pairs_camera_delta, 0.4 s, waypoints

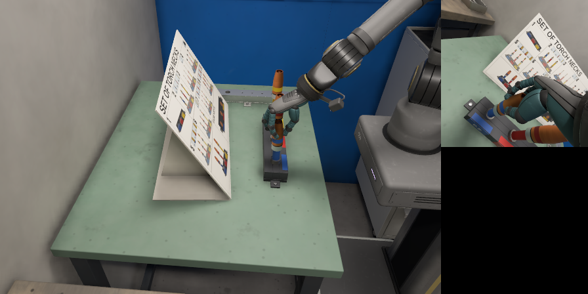R 144 -36 811, 0 77 64, -100 -6 7, 12, tips 12 28 103, 26 48 104, 0 57 105. Base. Camera 627, 0 -77 -64

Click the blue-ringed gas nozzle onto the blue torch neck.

position x=+1 y=+10 z=+8 rotation rx=+0.1 ry=+0.3 rz=-0.2 grip=-12 thumb thumb_x=+6 thumb_y=+36 thumb_z=-21 index index_x=-10 index_y=-15 index_z=-7 middle middle_x=+4 middle_y=-24 middle_z=-11 | base forward=+0 left=+0 turn_left=+0.0
